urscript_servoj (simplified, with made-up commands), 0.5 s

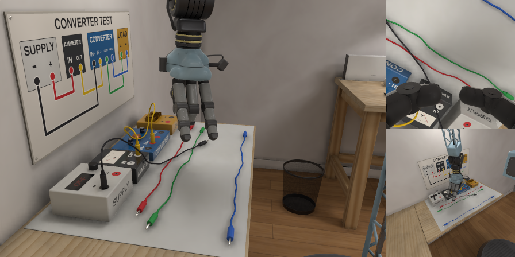R joints -44 57 -22 121 -90 -17 1, 545 220 154, 7 1 -100, -53 84 -2, 20, tips 0 -23 158, 30 122 159, 0 21 160, -30 122 159. Torso joints 842. Camera 333 932 408, 24 -91 -35, -97 -26 0
servoj([-0.7709, 1.0024, -0.3770, 2.1059, -1.5684, -0.2905, 0.0130])
rq_move(221)
set_thumb([0.000, -0.023, 0.158])
set_index([0.030, 0.122, 0.159])
set_middle([0.000, 0.021, 0.160])
set_ring([-0.030, 0.122, 0.159])
set_torso([0.842])

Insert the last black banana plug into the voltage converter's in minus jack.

servoj([-0.9645, 1.1786, -0.6687, 1.9976, -2.0810, -0.5951, 0.6104])
set_index([0.030, 0.125, 0.157])
set_middle([0.000, 0.020, 0.160])
set_ring([-0.030, 0.125, 0.157])
